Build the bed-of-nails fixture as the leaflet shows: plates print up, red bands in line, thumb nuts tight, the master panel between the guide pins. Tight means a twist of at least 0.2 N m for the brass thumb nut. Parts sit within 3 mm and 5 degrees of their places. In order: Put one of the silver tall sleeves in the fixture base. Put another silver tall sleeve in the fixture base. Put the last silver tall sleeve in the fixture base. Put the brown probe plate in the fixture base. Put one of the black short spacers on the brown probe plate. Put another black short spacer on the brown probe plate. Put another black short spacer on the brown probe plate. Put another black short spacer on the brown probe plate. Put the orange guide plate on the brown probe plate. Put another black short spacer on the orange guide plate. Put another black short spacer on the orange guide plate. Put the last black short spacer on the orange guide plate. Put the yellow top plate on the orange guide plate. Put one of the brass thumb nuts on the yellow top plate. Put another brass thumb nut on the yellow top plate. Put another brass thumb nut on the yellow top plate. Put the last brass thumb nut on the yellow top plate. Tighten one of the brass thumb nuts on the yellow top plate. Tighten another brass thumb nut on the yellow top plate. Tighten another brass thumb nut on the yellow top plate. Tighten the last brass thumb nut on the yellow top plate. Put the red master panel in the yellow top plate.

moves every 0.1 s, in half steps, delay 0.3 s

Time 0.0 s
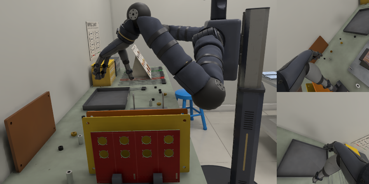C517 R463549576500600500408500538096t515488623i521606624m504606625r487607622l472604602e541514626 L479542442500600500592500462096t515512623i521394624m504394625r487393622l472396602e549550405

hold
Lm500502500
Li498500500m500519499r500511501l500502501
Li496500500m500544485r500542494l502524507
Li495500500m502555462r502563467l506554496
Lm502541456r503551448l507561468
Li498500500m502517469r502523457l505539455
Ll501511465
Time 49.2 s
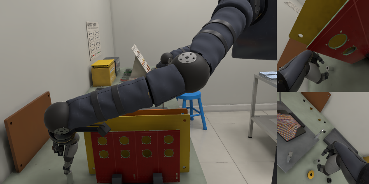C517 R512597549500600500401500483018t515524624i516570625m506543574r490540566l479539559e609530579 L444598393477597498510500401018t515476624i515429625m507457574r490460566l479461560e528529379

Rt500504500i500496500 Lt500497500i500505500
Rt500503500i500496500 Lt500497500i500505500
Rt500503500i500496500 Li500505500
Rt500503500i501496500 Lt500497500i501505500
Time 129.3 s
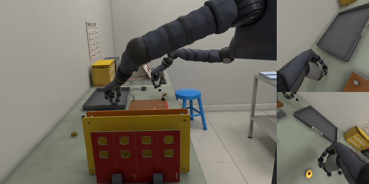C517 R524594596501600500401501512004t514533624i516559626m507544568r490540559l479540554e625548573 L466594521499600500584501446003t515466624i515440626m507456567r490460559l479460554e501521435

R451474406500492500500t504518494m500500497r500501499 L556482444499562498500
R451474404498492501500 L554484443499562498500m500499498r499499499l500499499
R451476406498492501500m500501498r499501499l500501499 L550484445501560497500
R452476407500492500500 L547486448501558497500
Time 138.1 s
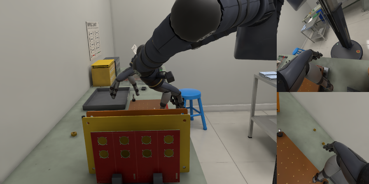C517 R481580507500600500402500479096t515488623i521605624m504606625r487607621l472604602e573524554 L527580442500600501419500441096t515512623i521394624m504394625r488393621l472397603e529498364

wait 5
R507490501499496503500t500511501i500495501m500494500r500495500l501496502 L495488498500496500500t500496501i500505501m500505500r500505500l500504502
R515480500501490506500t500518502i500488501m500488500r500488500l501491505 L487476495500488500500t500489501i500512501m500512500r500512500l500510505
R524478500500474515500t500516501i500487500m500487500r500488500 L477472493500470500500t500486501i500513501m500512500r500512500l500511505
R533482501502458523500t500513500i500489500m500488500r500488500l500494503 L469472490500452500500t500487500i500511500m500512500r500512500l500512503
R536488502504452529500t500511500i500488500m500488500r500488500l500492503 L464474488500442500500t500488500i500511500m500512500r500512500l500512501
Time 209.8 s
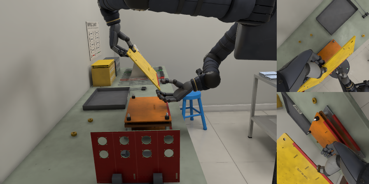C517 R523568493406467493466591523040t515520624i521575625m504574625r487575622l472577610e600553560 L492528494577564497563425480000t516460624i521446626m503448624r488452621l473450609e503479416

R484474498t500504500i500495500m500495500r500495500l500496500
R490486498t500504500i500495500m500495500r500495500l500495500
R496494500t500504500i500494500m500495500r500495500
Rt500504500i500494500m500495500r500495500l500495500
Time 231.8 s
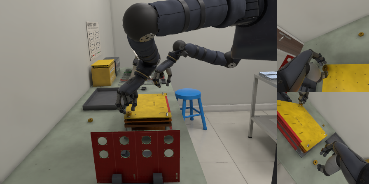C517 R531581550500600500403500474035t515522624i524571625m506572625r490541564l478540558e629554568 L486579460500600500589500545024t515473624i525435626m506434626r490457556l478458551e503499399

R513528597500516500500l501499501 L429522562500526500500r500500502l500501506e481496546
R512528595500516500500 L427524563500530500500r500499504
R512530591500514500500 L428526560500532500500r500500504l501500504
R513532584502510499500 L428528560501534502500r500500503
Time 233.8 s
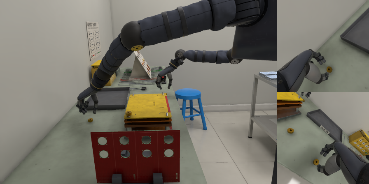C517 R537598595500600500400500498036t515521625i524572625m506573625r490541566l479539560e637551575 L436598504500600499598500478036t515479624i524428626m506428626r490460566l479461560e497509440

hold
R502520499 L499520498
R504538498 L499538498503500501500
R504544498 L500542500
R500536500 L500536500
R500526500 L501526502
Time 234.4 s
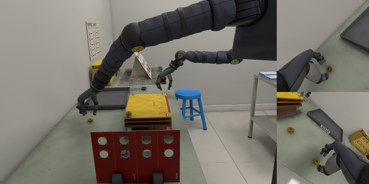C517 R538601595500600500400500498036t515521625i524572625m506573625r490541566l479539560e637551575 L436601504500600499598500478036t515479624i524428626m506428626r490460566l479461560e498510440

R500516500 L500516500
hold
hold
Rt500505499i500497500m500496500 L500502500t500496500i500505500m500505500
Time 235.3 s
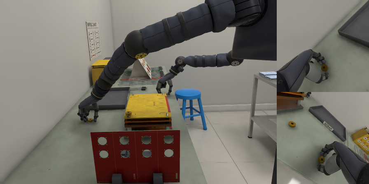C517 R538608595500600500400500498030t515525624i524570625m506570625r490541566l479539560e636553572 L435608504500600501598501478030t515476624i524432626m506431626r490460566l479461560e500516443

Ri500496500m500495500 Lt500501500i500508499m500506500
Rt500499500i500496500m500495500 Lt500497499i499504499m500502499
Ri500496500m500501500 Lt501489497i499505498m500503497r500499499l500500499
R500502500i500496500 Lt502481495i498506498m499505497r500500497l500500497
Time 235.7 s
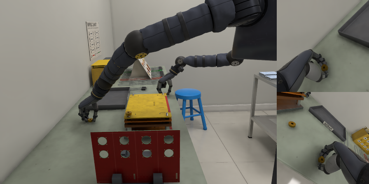C517 R538608595500600500400500498022t515528624i524565625m506565625r490541566l479539560e636553572 L435608504499600501598501478020t515473625i524438626m506437626r490460566l479461560e500516443

Ri500498500 Lt502480494i499507497m499507497l501500497
Rt501507499i499498499m500495499l500500499 Lt502482495i498508497r500500497
Rt501511497i499497498m500493498r500500497l500500497 L500502500i498509497m500508497r500500497l501499498
Rt501509498i499498499l501500497 Ll500500498
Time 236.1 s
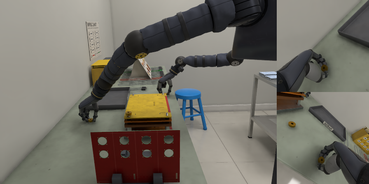C517 R538608595500600500400500498021t515527624i524561625m506565625r490541566l479539560e636553572 L436608504500600501598501478018t515472624i524440626m506438625r490460565l479461558e500516443

Rt500509498i499497499 Lr500500497l500500498
Rt500510498i499495499m499495498r499500497l501501497 Lr500500497l500500498
Rt500511497m499494498
R500500500r500500497 Lr500499498l500499498
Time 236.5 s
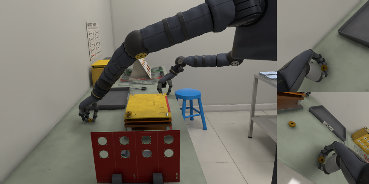C517 R538608595500600500400500498018t515529624i524561625m507563625r491541563l479539557e636553572 L436608504499600501598501478017t515471624i524440626m506438625r490460561l479460555e500516443

Rr500501497l500500498
Ri499495498l500500498
L500500500i499509497r499499499l500499499
R500492500r500501498l500501498 L500494500
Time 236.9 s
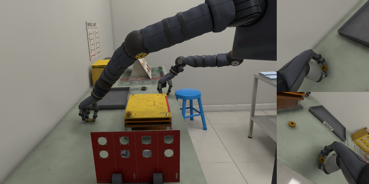C517 R538608595500600500400500498017t515529624i524561625m506563625r490541560l479540555e636553572 L436608504499600501598501478017t515471624i524440626m506438625r491460558l479460553e500516443

R500482500 L500484500
R500468500 L500466500r500499499
R500458500r499501499l500501499 L499456498e489468485
R500470500 L499470498
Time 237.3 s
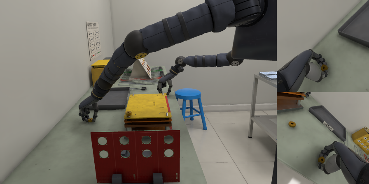C517 R538608595500600500400500498017t515529624i523561625m506562625r490542558l479540552e637553573 L436608504500600500598500478017t515471624i524440626m506438625r490459557l478459552e500516443

L500490500
R500500500499500498500
hold
hold
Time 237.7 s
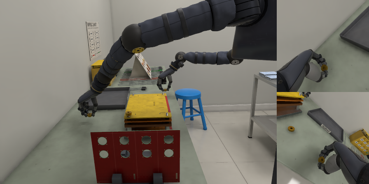C517 R538601595500600500400500498017t515529624i523561625m506563625r490543556l478541551e637551574 L436601504499600501598501478017t515471624i524440626m506438625r490458556l478458551e498511440

R496488491 L509486496500504500500
R487474480 L521474488500510500500
R470466457500498500500 L546466475500526500500
R454466435500496500500 L569464463499542498500
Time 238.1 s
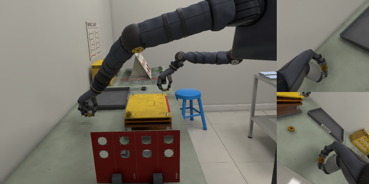C517 R538601595500600500400500498017t515529624i523561625m506563625r489543556l478541551e637551574 L435601504500600500598500478017t515471624i524440626m506438625r490458556l478458551e498511440

R443468422 L578464459500552500500e502456403
R442470419500496500500 L576470459500558500500
R442474419500496500500 L573474463499560498500
R443474420500496500500 L570474466501558497500
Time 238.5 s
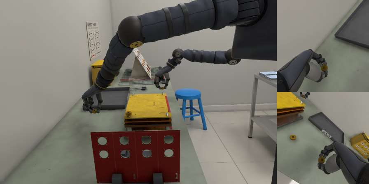C517 R531595586500600499400500497017t515529624i523561625m506563625r489543556l478541551e632551573 L445594499499600500592500460017t515471624i524440626m506438625r490458556l478458551e497504426

R443474420500496500500 L567476468501558497500
R443472420501496502500 L562478468499558498500e515466454
R448476427501496502500 L555480471500554500500
R454478435500496500500 L550484475500548500500e515488465
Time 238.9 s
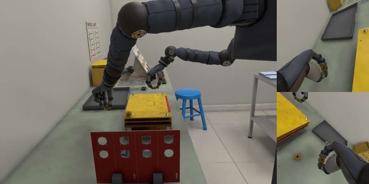C517 R518589568501600499400501494017t515529624i523561625m506562625r489543556l478541551e620552567 L461588491499600500566501425017t515471624i524440626m506438625r490458556l478458551e499496408

R454478435500496500500 L551486477499548498500e522512457
R448476427500496500500t499511498 L557484475499554498500e525524454
R444476420500496500500e440466474 L559482469501556497500e525516458
R442478419t500512497m500493497e440448488 L560482469502558499500
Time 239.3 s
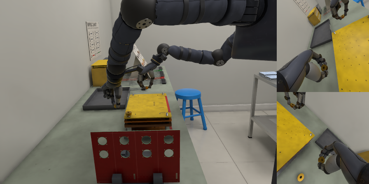C517 R506583552500600500400500491017t515529624i523561625m506562625r489543556l478541551e608549560 L473584484499600500532501405017t515471624i524440626m506438625r490458556l478458551e503491399

R451488434501498502500t501514496i499494499m500492497e448448492 L560484469500558500500
R470500457t501515495i499494498m500491496e467462495 L563484470499558498500
R486506478t501516495i499493498e484480498 L565486469499558498500
R494502492 L568488465499558498500
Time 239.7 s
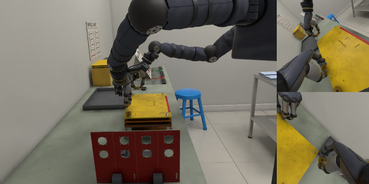C517 R494579535501600500401501488017t514529624i523560625m506563625r489543556l478541551e595541555 L486580478499600500490500400017t515471624i524440626m506438625r490458556l478458551e508494390

Rt501510498i499496499m500493498 L571492464499558498500
Rt501510497 L574496460499558498500
L578500459500558500500
Rm500493497 L582504457498556501500
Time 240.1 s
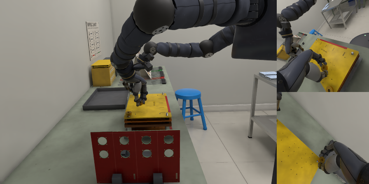C517 R489579529500600500401500488017t514530624i524560625m506562625r489543556l478541551e590536554 L500577470499600501449500414017t515471624i524440626m506438625r490458556l478458551e511494385

L574508460497544499500
L551514473499526498500
L527516486499512498500
hold
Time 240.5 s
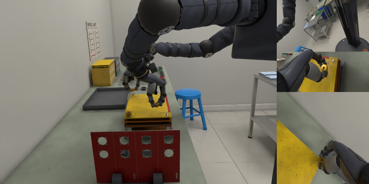C517 R489579529500600500401500488018t514529624i523561625m506562626r489543556l478541551e590536554 L517577461499600501417500444017t515471624i524440626m506438625r490458556l478458551e513495382

hold
L500500500
hold
R500504500 L503502501
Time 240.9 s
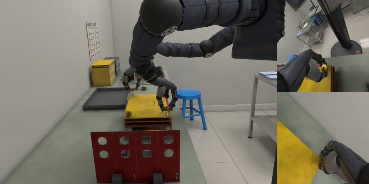C517 R489579529500600500401500488018t514529624i523560625m507562625r489543556l478541551e590536554 L525579457500600500411500455017t515471624i524440626m506438625r490458556l478458551e514495381

R500510500e499498503 L502506504
R500514500e498494505 L501510506
R499514503e499492507 L500512504
R500514500e498494505 L501512502
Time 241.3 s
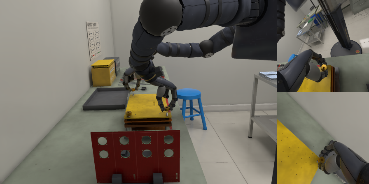C517 R489579529500600500401500488018t514529624i523560625m507562625r489543556l478541551e590536554 L525580457500600500411500455017t515471624i524440626m506438625r490458556l478458551e513495381

R500514500e498496505 L502514499
R500510500e499496503 L502510499
R500504500 L500504500
Rt501514496
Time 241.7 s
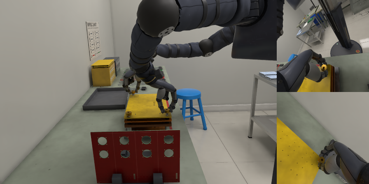C517 R489582529500600500401500488018t514529624i523560625m507562625r489543556l478541551e590535555 L525582458500600500411500455017t515471624i524440626m506438625r490458556l478458551e512496383

Rt501516496i500495498m499493497
Rt501512497i500497499m499494497
Rt501506499i500498500m500497499 Lt501490498i499505499m500505499
Rt500501500i499500500m501500500e498494505 Lt500499500i500501500m500501500
Rt500499500i499501500m501501500 Lt500501500i500499500m500499500
Rt500498500i499503500m500503500 Lt500502500i500497500m500497500
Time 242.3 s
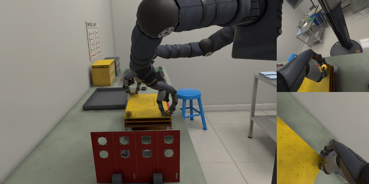C517 R489584529500600500401500488017t515529624i524560625m506562625r489543556l478541551e590534555 L525584458500600500411500455017t515471624i524440626m506438625r490458556l478458551e512496383

Rt500497500i500504500m500504500 Lt500503499i500496499m500496499
R501500502t500495500i500508500m500507500r500499502l500499501 Lt500506500i500491500m500493500r500501502l500501501
Rl500499504 Lt500504500r500501504
Rt500499500r500498506l500499503 Lt500501500i499495500l501502505
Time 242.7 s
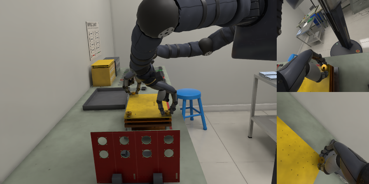C517 R489584529500600500401500488021t515526624i523562625m507563625r489543556l478541551e589533556 L525584458500600500411500455021t515473624i525438626m506436626r490458556l478458551e512496383

Ri501502500r500499504l501499505 Lm500499500r500501506l500500504
Ll500501503
Rr500500502l500500503 Lr500501505l500500502
Rl500500502 Lr500500502
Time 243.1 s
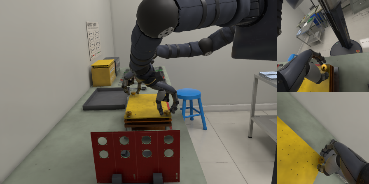C517 R489584529500600500401500488033t515522624i523569625m507570625r490541559l478540554e589533556 L525584458500600500411500455033t515477624i524430626m506430626r490459559l478460553e512496383

R500490500r500500502e496490506 L500490500r500500502l501500502
R500470500r500500502l501500501e493474518 L500470500
R502458504t500498500i500502500m499502500r500500502l501500501e494464527 L499458503
R503462512500498500500e499468527 L497460508500498500500l500500501
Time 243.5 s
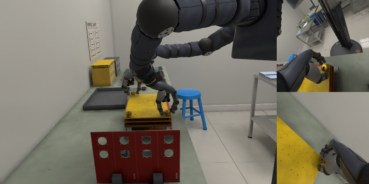C517 R489584529500600500401500488032t515523624i524570625m507570625r490541563l478540558e589533556 L525584458500600500411500455032t515477624i524430625m506430625r490460565l478460557e512496383

R512476532499494498500r500500501e509480531 L484460523500488500500
R528494562499488498500 L469450544500474500500
R546514574498482501500 L460440562500462500500
R569534561498478501500 L456440568500454500500
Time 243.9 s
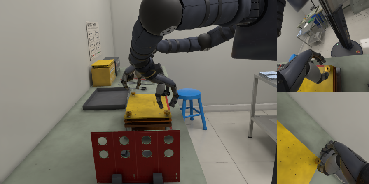C517 R489576530500600500401500487035t515522624i524571625m506572625r490541565l479540559e589527561 L524576459500600501411500454032t515477624i524430625m506430625r490460566l479460559e514495381

R583546544500476500500 L454440569500452500500e483484521
R586552532500476500500 L453442567500454500500e480484524
R586554525499476498500 L460452557500462500500e485488524
R583558524499478498500 L472466541500474500500e489490520
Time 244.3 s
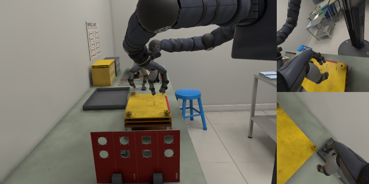C517 R499579543500600500403500475036t515521624i524572625m506572625r490541566l479540559e599529572 L516564471500600500426500432032t515477624i524430625m506430625r490460566l479460559e512493383

R568552520500484500500 L483478525500486500500
R544544511499492498500 L493492510
R521528504499496498500
R506512499
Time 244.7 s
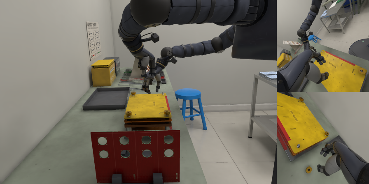C517 R518591550500600500409500458036t515521624i524572625m506572625r490541566l479540559e616535580 L508553483500600500448500414032t515477624i524430625m506430625r490460566l479460559e508490389

R500504500
hold
hold
hold
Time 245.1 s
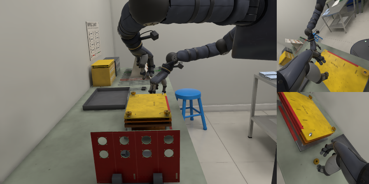C517 R524597551500600500411500454036t515521624i524572625m506572625r490541566l479540559e621537581 L507552484500600500450500413032t515477624i524430625m506430625r490460566l479460559e508489390

R502520499
R501540497
R499542498
R498534501
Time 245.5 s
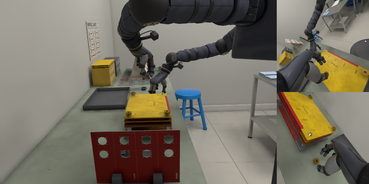C517 R524598551500600500411500454036t515521624i524572625m506572625r490541566l479540559e621537581 L507552485500600500450500413032t515477624i524430625m506430625r490460566l479460559e508490389

R503526501
R502516499
R500508500
hold
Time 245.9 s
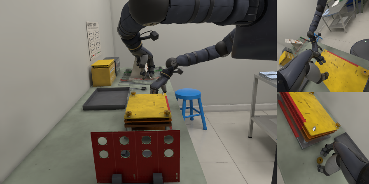C517 R524606551501600500411501454036t515521624i524572625m506572625r490541566l479540559e620541578 L507552484500600500450500413032t515477624i524430625m506430625r490460566l479460559e508490389

hold
Rt500505500i500496500m500496500
Rt500506500
Ri500496500m500496500
Rt500505500i500495500m500496500
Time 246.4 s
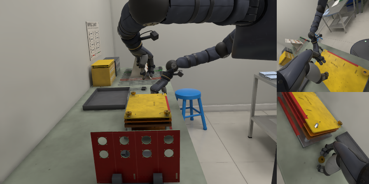C517 R524608551501600500411500454036t515521624i524572625m506572625r490541566l479540559e620541577 L507552484500600500450500413032t515477624i524430625m506430625r490460566l479460559e508490389

Rt500505500m500496500
Rt500505500i500495500m500496500
Rt500505500i500495500m500495500
Rt500500499i499500500
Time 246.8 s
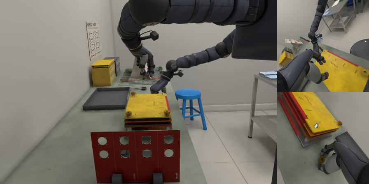C517 R524608551501600500411500454025t515527624i524567625m506567625r490541566l479540559e620541577 L507552484500600500450500413032t515477624i524430625m506430625r490460566l479460559e508490389

Rt501505498i499498499m500499499
Rt501513496i499495498m500497498r500500498l500500498
Rt501515496i499494498m500496498r500500497
Rt501513497l501500497
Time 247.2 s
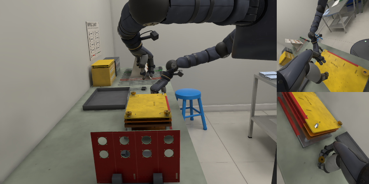C517 R524608551501600500411500454020t515529625i524563626m506563626r490541566l479540559e620541577 L507552484500600500450500413032t515477624i524430625m506430625r490460566l479460559e508490389

Rm500495498r500500497
Ri499493498r500500497l501501498
Rl500500498
Rr500501497l500500498
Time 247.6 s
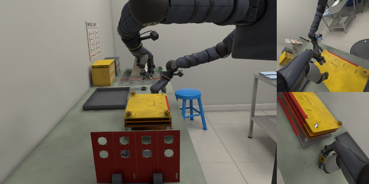C517 R524608551501600500411500454018t515531624i524564625m506564625r490541563l479540557e620541577 L507552484500600500450500413032t515477624i524430625m506430625r490460566l479460559e508490389

R500498500t501513496l500500498
R500492500m500494498r500501497l500501498
R500482500l500501498
R500468500
